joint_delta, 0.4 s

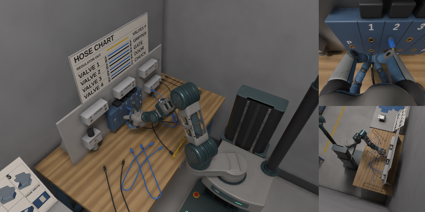R joints 58 52 23 130 -17 -24 116, 63 -636 107, -2 -81 -59, -70 43 -57, 8, tips 0 -10 153, 8 0 152, 0 18 156, -17 0 156. Torso joints 580. Base. Camera 792 41 1146, -62 -39 -69, -54 84 1

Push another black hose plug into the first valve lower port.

R497494504483517523521492t500514491i476500482m500470479r534500476 B500500500
